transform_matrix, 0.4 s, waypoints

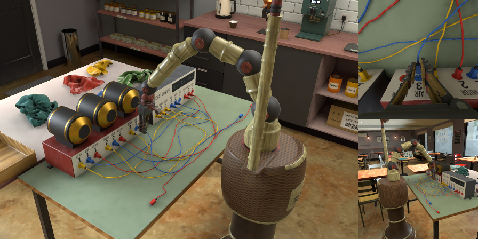R 677 137 69, 17 1 -98, -8 100 0, 13. Base. Camera -507 1333 1135, 53 -68 -51, -78 -62 1
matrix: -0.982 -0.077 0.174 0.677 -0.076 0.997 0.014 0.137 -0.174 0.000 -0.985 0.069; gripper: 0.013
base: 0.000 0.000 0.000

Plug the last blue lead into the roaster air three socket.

matrix: -0.981 -0.083 0.176 0.685 -0.081 0.997 0.013 0.138 -0.177 -0.001 -0.984 0.069; gripper: 0.000
